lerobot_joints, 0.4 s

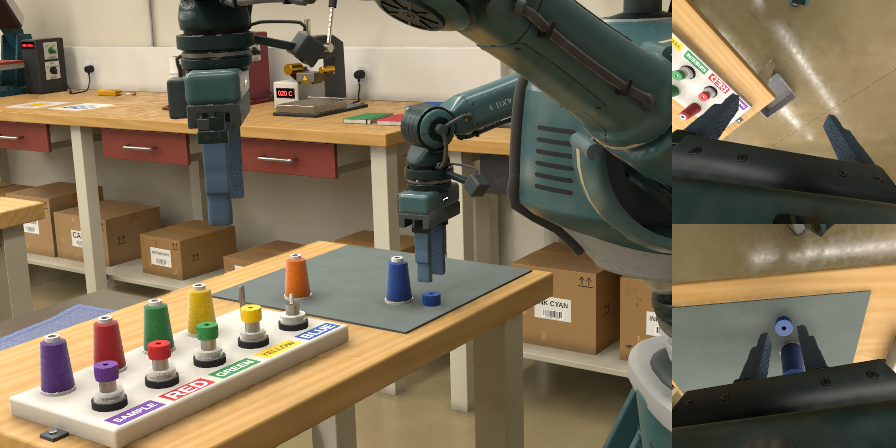R joints 83 114 -100 137 -100 77 -126, 218 -415 52, 1 1 -100, 49 87 1, 35. L joints 128 31 -111 95 -58 88 -123, 448 130 280, 0 0 -100, 0 100 0, 110. Torso joints 410. Base. Camera 339 1143 479, 1 -98 -22, -100 0 -5
{"right_j1.pos": 83.3, "right_j2.pos": 113.7, "right_j3.pos": -100.1, "right_j4.pos": 137.5, "right_j5.pos": -100.0, "right_j6.pos": 76.7, "right_j7.pos": -126.0, "right_grip.pos": 32, "left_j1.pos": 128.4, "left_j2.pos": 30.9, "left_j3.pos": -111.3, "left_j4.pos": 94.7, "left_j5.pos": -57.9, "left_j6.pos": 88.2, "left_j7.pos": -122.9, "left_grip.pos": 100, "t1.pos": 410.4, "forward.pos": 0.0, "left.pos": 0.0, "turn_left.pos": 0.0}

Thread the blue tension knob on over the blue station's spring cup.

{"right_j1.pos": 81.8, "right_j2.pos": 112.4, "right_j3.pos": -102.6, "right_j4.pos": 136.4, "right_j5.pos": -102.5, "right_j6.pos": 73.5, "right_j7.pos": -125.2, "right_grip.pos": 32, "left_j1.pos": 128.4, "left_j2.pos": 30.9, "left_j3.pos": -111.3, "left_j4.pos": 94.7, "left_j5.pos": -57.9, "left_j6.pos": 88.2, "left_j7.pos": -122.9, "left_grip.pos": 100, "t1.pos": 410.4, "forward.pos": 0.0, "left.pos": 0.0, "turn_left.pos": 0.0}
